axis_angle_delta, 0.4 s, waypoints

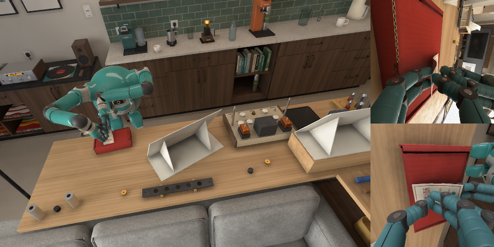R 552 -174 967, -28 30 -91, -94 12 33, 0, tips 0 -4 145, 12 4 146, -12 5 146. L 502 -156 962, 83 -17 -53, 52 -11 85, 0, tips 0 6 146, 12 -8 146, -12 -7 147. Base. Camera 1565 -83 1854, -67 29 -68, 45 89 -7

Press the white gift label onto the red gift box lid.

right position: 0.0 0.0 -2.0; rotation: 0.65 -0.75 0.08 0.2; thumb: 0.0 0.3 -0.1; index: 0.0 -0.2 -0.1; middle: 0.0 -0.1 0.0
left position: 0.0 0.0 -0.1; thumb: 0.0 -0.4 -0.2; index: 0.0 0.3 -0.1; middle: 0.0 0.3 -0.1
base: 0.0 0.0 0.0
